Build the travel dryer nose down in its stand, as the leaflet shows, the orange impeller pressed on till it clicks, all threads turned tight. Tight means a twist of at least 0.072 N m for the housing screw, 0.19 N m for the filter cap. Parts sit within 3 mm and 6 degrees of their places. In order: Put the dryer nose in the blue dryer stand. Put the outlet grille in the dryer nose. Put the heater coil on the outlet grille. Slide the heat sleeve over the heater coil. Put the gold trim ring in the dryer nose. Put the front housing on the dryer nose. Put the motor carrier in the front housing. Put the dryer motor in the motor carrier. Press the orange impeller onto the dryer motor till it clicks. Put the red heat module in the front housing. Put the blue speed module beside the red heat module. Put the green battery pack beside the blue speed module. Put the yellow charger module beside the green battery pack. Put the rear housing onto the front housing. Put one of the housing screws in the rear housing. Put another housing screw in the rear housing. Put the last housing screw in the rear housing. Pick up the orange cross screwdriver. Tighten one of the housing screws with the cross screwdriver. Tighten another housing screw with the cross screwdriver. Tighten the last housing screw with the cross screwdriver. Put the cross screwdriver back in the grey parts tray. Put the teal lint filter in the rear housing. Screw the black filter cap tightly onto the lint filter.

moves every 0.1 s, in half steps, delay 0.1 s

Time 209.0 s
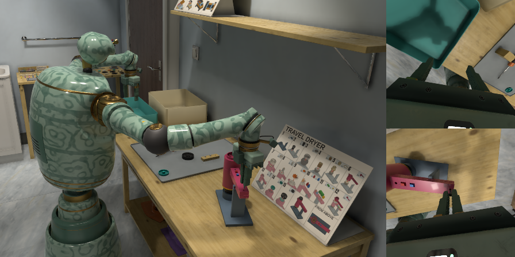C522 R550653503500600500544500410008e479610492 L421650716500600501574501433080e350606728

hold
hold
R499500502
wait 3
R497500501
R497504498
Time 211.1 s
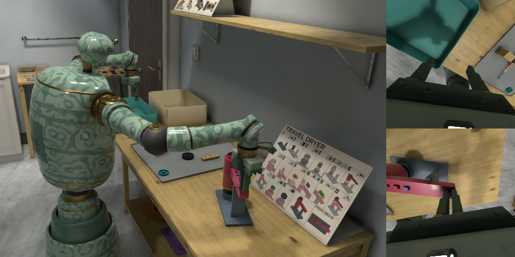C522 R549659503500600500544500410008e478610492 L421650716500600501574501433080e350606728

hold
hold
R501496498
R501480498
R499462502
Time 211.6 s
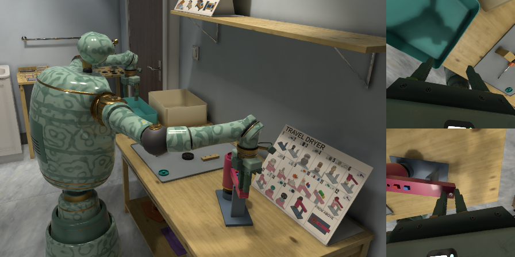C522 R549659503500600500544500410019e478610492 L421650716500600501574501433080e350606728

R497452514
R495452529500502500500
R490456559
R485464588
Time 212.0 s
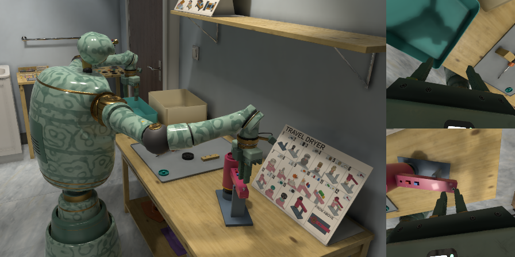C522 R549650506500600500543500410019e479610492 L421650716500600501574501433080e350606728

R481474607
R482484614
R482492614
R480496613
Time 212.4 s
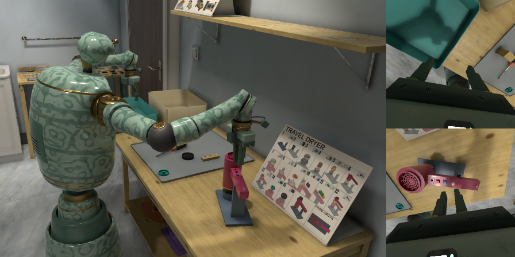C522 R545644529500600500543499410019e485610497 L421650716500600501574501433080e350606728

R480500613502502501500
R481504615e539496540
R481508615e542496549
R480508613e541496553
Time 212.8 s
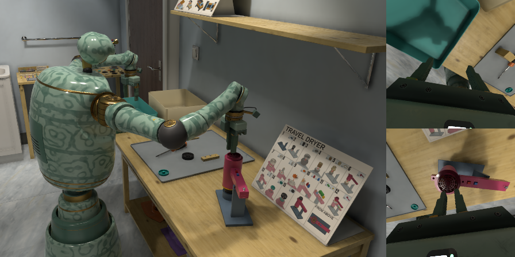C522 R542645550500600500542500409019e491610503 L421650716500600501574501433080e350606728

R480514613e541500558
R483516612502502501500
R481522611
R482524609
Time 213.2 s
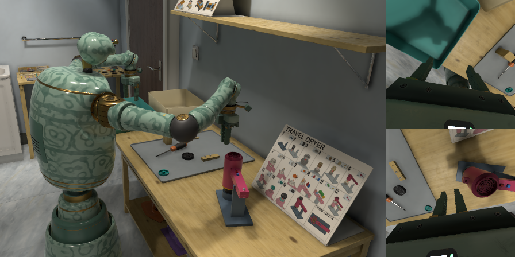C522 R538648576499600500541500409019e501609519 L421650716500600501574501433080e350606728

R480528608
R481532607
R481538607
R482542605501502498500
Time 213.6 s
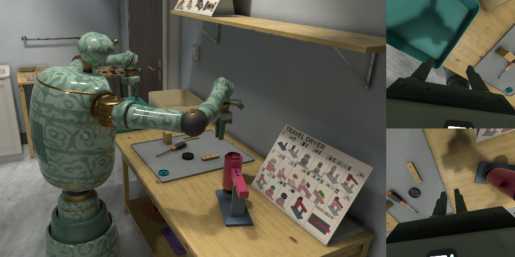C522 R535653596499600500541500409019e506611532 L421650716500600501574501433080e350606728

R484550601
R485556597
R486568591
R485576583
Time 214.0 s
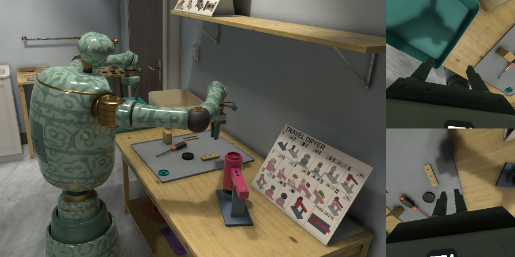C522 R531664618500600499540499409019e510615550 L421650716500600501574501433080e350606728

R490586568
R492592551
R495582529
R499562513
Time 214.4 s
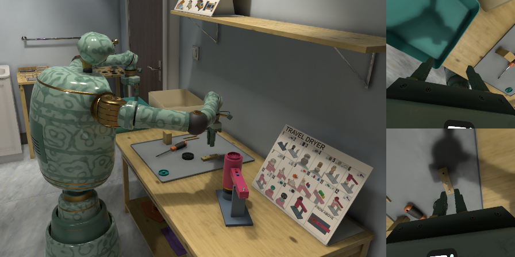C522 R528684634500600499540499409019e507627566 L421650716500600501574501433080e350606728

R501534503
R501512498
hold
hold
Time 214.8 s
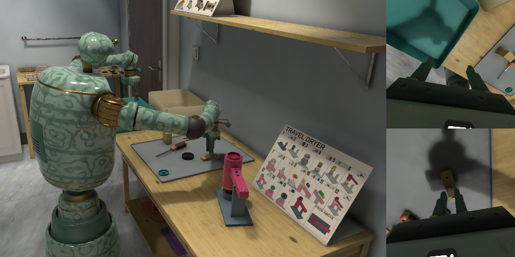C522 R528690635500600500540500409019e507629566 L421650716500600501574501433080e350606728

hold
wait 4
R501510498
R501520498
R498524499
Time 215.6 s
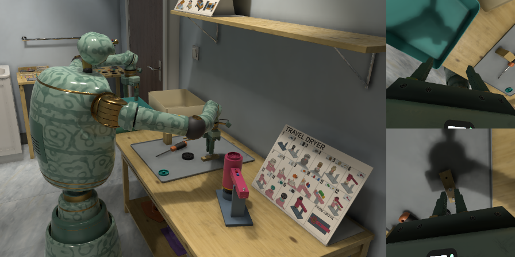C522 R529691634500600500540500409019e506631566 L421650716500600501574501433080e350606728

R498518499502500501500
R498510499
hold
R500500500
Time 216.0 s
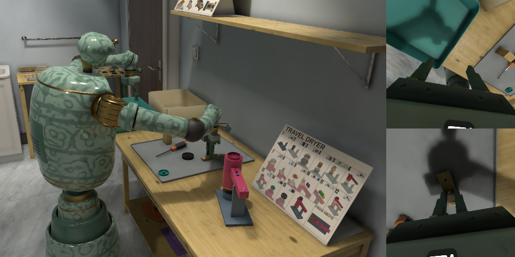C522 R529695634500600500540500409019e506632566 L421650716500600501574501433080e350606728

R500500500500502500488
hold
R498498499500500500500
hold
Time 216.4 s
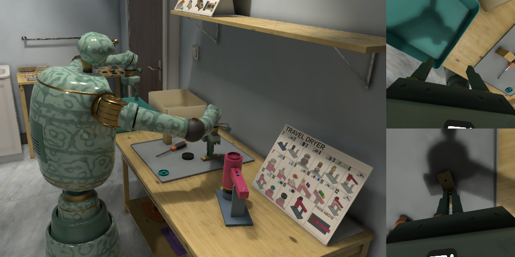C522 R529695634500600500540500408008e506632566 L421650716500600501574501433080e350606728

R500496500
R500488500500500500497
R500478500
R498468499
R498464499
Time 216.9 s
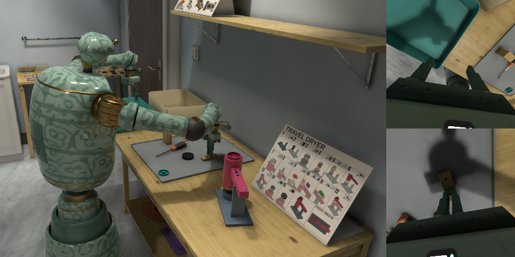C522 R529692635500600500540500408008e506631566 L421650716500600501574501433080e350606728

R498474499
R501490498
hold
hold
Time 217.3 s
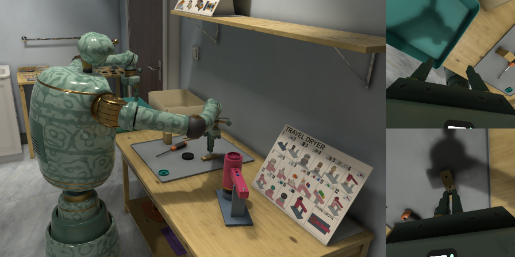C522 R529688634500600500540500408008e507628566 L421650716500600501574501433080e350606728

R501480489500496500500
R502458476500492500500
R508440454498484499500
R510434432498476499500
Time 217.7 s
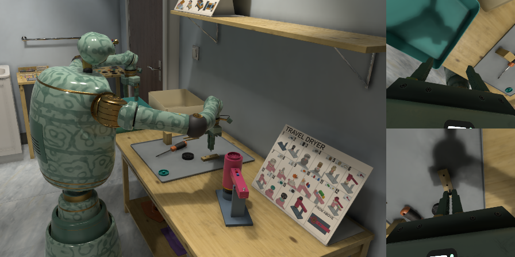C522 R530681630500600500546500411008e508625561 L421650716500600501574501433080e350606728

R515434421498470499500
R515436412497468501500
R516438410497468501500
R515442408498468499500
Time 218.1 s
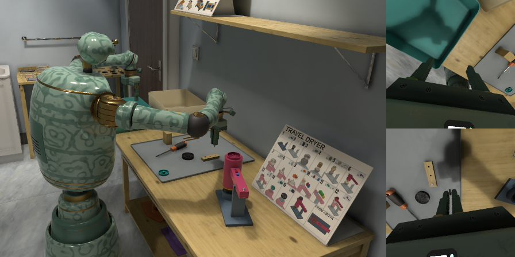C522 R533667612501600499564499423008e509618545 L421650716500600501574500433080e350606728

R516444406498466499500
R517446404498466499500
R517448404498464499500
R517452404497464501500
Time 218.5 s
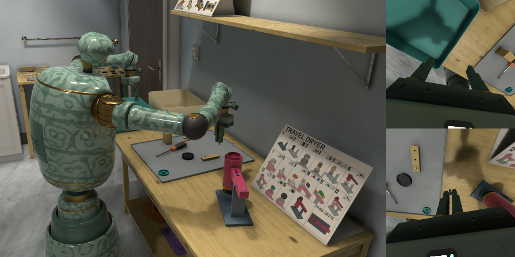C522 R536656593502600499581498441008e505614529 L421650716500600501574500433080e350606728

R518454402497464501500
R517456400498464499500
R517460400498464499500
R518464398497464498500
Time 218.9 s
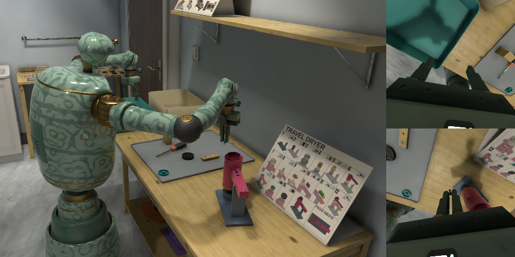C522 R539648575503600499592497461008e501612519 L421650716500600501574500433080e350606728

R518470398497464498500
R518474398498464499500
R518484398498462499500
R518498402499464497500
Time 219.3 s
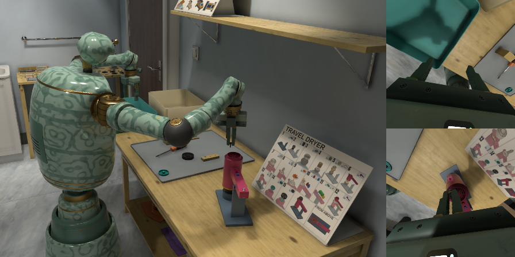C522 R544642552504600499599496490008e492610505 L421650716500600501574501433080e350606728

R515526412499468497500
R511548431500474500500
R507554458500484500500
R503546483
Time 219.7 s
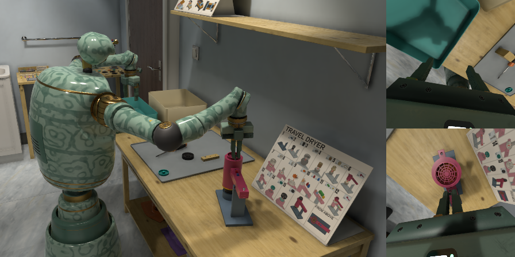C522 R546650537504600501600496508008e485610498 L421650716500600501574501433080e350606728

R499526497
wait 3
R500500500
hold
R500504500
